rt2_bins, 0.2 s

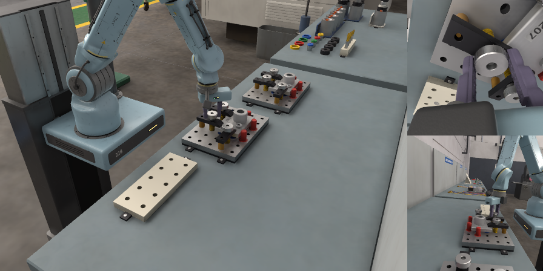R 379 186 90, 0 0 -100, 74 68 0, 35. Base. Camera 871 -672 667, -42 72 -56, 86 51 0

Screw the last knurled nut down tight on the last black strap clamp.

0 125 133 128 129 129 41 255 128 128 128
